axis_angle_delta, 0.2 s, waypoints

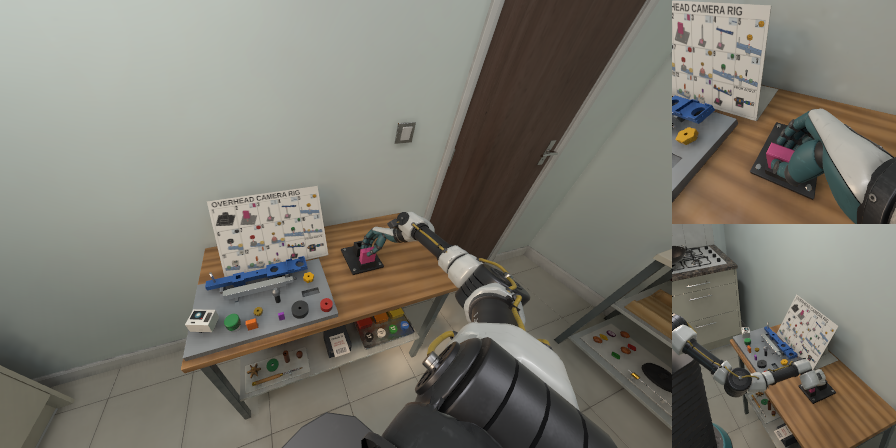R 461 -578 101, 21 52 -83, 94 -35 2, 23, tips 16 27 124, 21 65 126, 4 64 126, -13 63 122, -28 61 110. Base. Head -41 36. Camera 72 -64 710, 59 -53 -61, -66 -75 2

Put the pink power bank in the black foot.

position: 0.0 0.2 1.7; rotation: -0.97 -0.22 0.13 0.1; gripper: 3.7; thumb: 0.0 -0.6 0.0; index: 0.0 0.7 0.0; middle: 0.0 0.8 0.0; ring: 0.0 1.0 0.0; little: 0.0 1.1 0.0
base: 0.0 0.0 0.0
head: 0.1 0.0
